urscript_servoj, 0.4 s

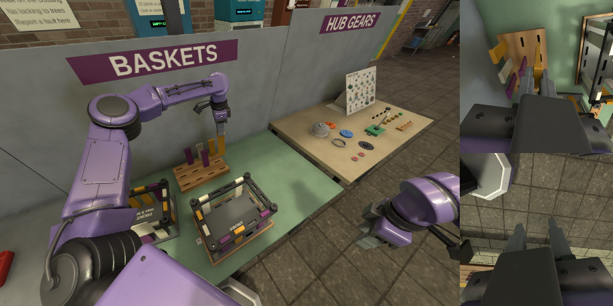R joints 142 57 42 125 84 91 131, 410 -234 1051, 0 0 -100, 97 -25 0, 38. L joints 120 40 53 68 -30 -102 0, 608 326 1082, -1 -1 -100, -77 -64 2, 13. Torso joints 792. Base. Camera 123 36 1510, 63 31 -71, 45 -90 0
servoj([2.4851, 0.9997, 0.7403, 2.1760, 1.4735, 1.5848, 2.2893]) # right
rq_move(152) # right
servoj([2.0942, 0.6929, 0.9259, 1.1806, -0.5254, -1.7793, 0.0044]) # left
rq_move(220) # left
set_torso([0.792])
set_base([0.000, 0.000, 0.0000])

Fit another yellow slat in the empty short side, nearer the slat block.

servoj([2.4888, 1.0008, 0.7408, 2.1762, 1.4743, 1.5881, 2.2871]) # right
servoj([2.1694, 0.6917, 1.0061, 1.3657, -0.5002, -1.8585, -0.1164]) # left
rq_move(255) # left
set_torso([0.791])
set_base([0.000, 0.000, -0.0003])
